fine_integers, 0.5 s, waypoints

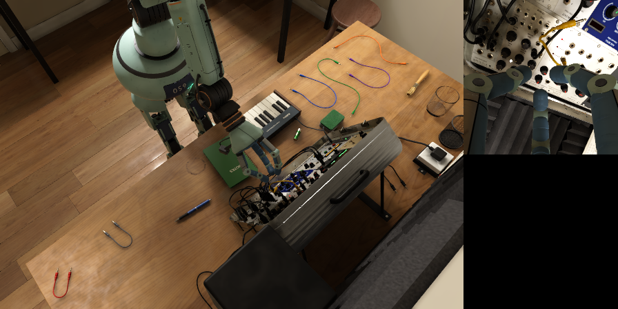R 628 -91 277, 87 1 -50, 1 100 4, 24, tips 0 -20 147, 17 10 146, -17 10 147. Base. Camera 891 -425 1099, -39 31 -87, 66 75 -3
62796,-9092,27746,349,20961,301,2365,0,-1983,14681,1698,984,14612,-1740,989,14652,0,0,0

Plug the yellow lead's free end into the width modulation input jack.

62476,-9389,27594,1339,21748,1268,2328,0,-2028,14696,1730,1000,14611,-1719,980,14651,1,-2,2
